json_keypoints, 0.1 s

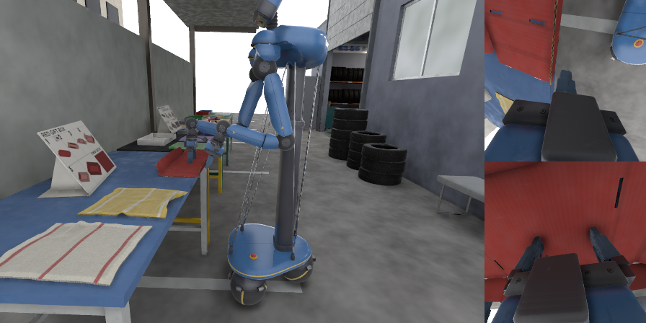R 481 -76 815, 1 0 -100, -5 -100 0, 94. L 352 187 849, 37 -4 -93, -93 8 -37, 0. Base. Camera 195 1505 1232, -2 -97 -26, -100 1 3
{"right": {"points": [479.8, -75.6, 934.8, 483.7, -19.0, 814.8, 478.2, -132.6, 814.9]}, "left": {"points": [308.1, 191.9, 960.7, 343.2, 187.9, 845.6, 361.7, 186.3, 853.0]}, "base": [0.0, 0.0, 0.000]}

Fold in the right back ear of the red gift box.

{"right": {"points": [478.4, -74.8, 922.7, 481.3, -18.6, 802.4, 476.4, -132.5, 803.1]}, "left": {"points": [317.4, 190.8, 957.8, 349.3, 187.5, 841.7, 368.0, 186.0, 848.7]}, "base": [-0.1, 0.0, 0.000]}
